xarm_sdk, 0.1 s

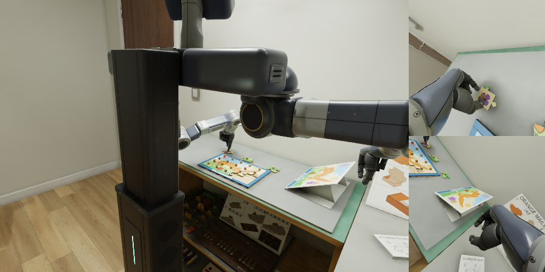R 403 -410 190, 3 2 -100, 91 42 4, 12, tips 15 28 125, 15 66 126, 6 44 74, -10 40 66, -21 39 60. L 601 255 50, 3 2 -100, -64 -77 -3, 12, tips 15 -28 125, 15 -66 125, 6 -43 74, -10 -40 66, -21 -40 59. Base. Camera -398 -443 518, 71 63 -32, 68 -74 4
right.set_servo_cartesian([403.1, -410.4, 189.6, 177.9, -0.2, 115.0])
right.set_gripper_position(108)
right.move_thumb(14.8, 27.5, 124.6)
right.move_index(15.4, 65.8, 125.6)
right.move_middle(6.4, 43.8, 74.4)
right.move_ring(-9.6, 40.4, 65.8)
right.move_little(-21.3, 38.7, 59.6)
left.set_servo_cartesian([601.5, 255.4, 49.6, -178.0, -0.3, -39.9])
left.set_gripper_position(103)
left.move_thumb(15.0, -28.2, 124.5)
left.move_index(15.5, -66.4, 125.1)
left.move_middle(6.3, -43.1, 74.0)
left.move_ring(-9.9, -40.0, 65.8)
left.move_little(-21.1, -39.5, 59.2)
base.move(0.0, 0.0, 0.0)

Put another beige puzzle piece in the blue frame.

right.set_servo_cartesian([403.0, -410.4, 189.6, 178.0, -0.1, 115.0])
right.set_gripper_position(105)
right.move_thumb(14.9, 26.8, 124.6)
right.move_index(15.3, 65.6, 125.5)
right.move_middle(6.1, 43.0, 73.9)
right.move_ring(-9.6, 40.4, 65.1)
right.move_little(-21.0, 38.8, 59.1)
left.set_servo_cartesian([601.9, 253.8, 38.1, -178.0, -0.2, -39.9])
left.set_gripper_position(47)
left.move_thumb(15.0, -33.2, 124.5)
left.move_index(15.5, -63.4, 125.1)
left.move_middle(6.2, -43.8, 73.5)
left.move_ring(-10.0, -40.1, 65.7)
left.move_little(-20.8, -39.5, 59.2)
base.move(0.0, 0.1, 0.0)
